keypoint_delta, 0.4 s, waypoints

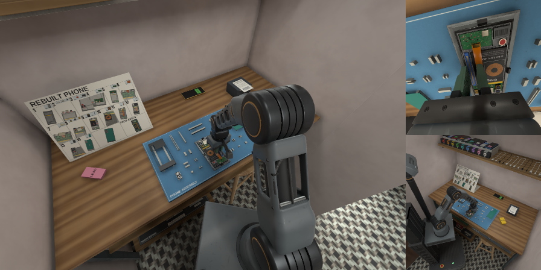R 70 658 422, -1 100 0, -85 0 -52, 16. Base. Head 10 53. Camera 696, 0 79 61, 100 0 0

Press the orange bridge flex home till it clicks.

R499508501506500500498500496 B500500500 E499500
